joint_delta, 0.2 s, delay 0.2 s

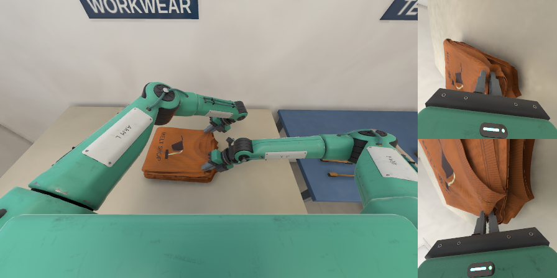R joints 66 39 -100 120 -112 34 -100, 410 16 85, -2 70 -71, 0 -71 -70, 7. L joints 86 -13 -124 53 88 -102 66, 625 9 88, 0 70 -71, 0 -71 -70, 10. Torso joints 692. Base. Head 0 53. Camera 130 -2 674, 60 0 -80, 0 -100 0

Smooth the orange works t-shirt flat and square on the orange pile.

R505503488497504489494501 L491490497480498498492498 T501 B500500500 E500500
